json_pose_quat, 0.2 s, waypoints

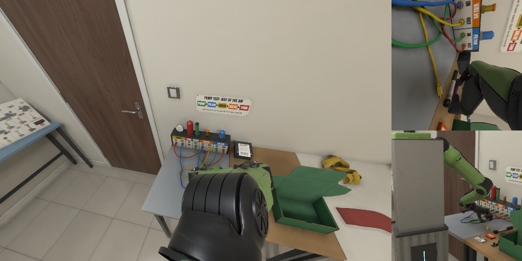R 75 -515 55, -76 -10 -65, 7 -100 7, 13, tips 17 27 106, 17 67 108, 6 43 74, -10 40 66. Base. Head -69 40. Camera 81 -79 773, 28 -71 -64, -93 -36 0
{"arm": {"position": [0.075, -0.515, 0.055], "rotation": [0.046, 0.907, 0.019, -0.418], "gripper": 0.013, "thumb": [0.017, 0.027, 0.106], "index": [0.017, 0.067, 0.108], "middle": [0.006, 0.043, 0.074], "ring": [-0.010, 0.040, 0.066]}, "base": [0.000, 0.000, 0.000], "head": [-1.199, 0.700]}

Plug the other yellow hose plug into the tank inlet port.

{"arm": {"position": [0.073, -0.517, 0.037], "rotation": [0.024, 0.902, 0.005, -0.432], "gripper": 0.014}}
